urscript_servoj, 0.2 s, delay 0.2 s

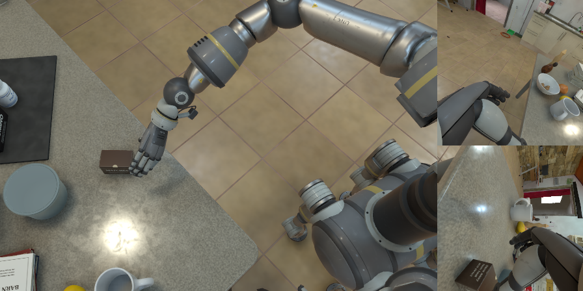R joints 72 72 -82 80 -55 18 76, 657 -448 858, 60 -29 -75, 43 90 0, 81, tips 13 -8 104, 18 86 105, 3 86 105, -10 86 102, -24 85 87. L joints 24 -4 -20 137 -6 -98 93, 537 37 991, 45 -72 -53, -62 -68 39, 81, tips 13 10 103, 18 -89 104, 3 -89 105, -11 -90 102, -24 -88 86. Torso joints 220. Camera 676 -47 1730, -22 -35 -91, -88 48 3
servoj([1.2570, 1.2551, -1.4248, 1.3977, -0.9655, 0.3059, 1.3255]) # right
rq_move(0) # right
set_thumb([0.013, -0.008, 0.104]) # right
set_index([0.018, 0.086, 0.105]) # right
set_middle([0.003, 0.086, 0.105]) # right
set_ring([-0.010, 0.086, 0.102]) # right
set_little([-0.024, 0.085, 0.087]) # right
servoj([0.4193, -0.0668, -0.3422, 2.3861, -0.1035, -1.7103, 1.6264]) # left
rq_move(0) # left
set_thumb([0.013, 0.010, 0.103]) # left
set_index([0.018, -0.089, 0.104]) # left
set_middle([0.003, -0.089, 0.105]) # left
set_ring([-0.011, -0.090, 0.102]) # left
set_little([-0.024, -0.088, 0.086]) # left
set_torso([0.220])

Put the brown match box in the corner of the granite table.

servoj([1.1504, 1.0481, -1.2325, 0.9950, -0.7841, 0.4735, 0.9975]) # right
rq_move(66) # right
set_thumb([0.013, 0.002, 0.105]) # right
set_index([0.018, 0.079, 0.106]) # right
set_middle([0.003, 0.078, 0.105]) # right
set_ring([-0.010, 0.074, 0.102]) # right
set_little([-0.023, 0.076, 0.091]) # right
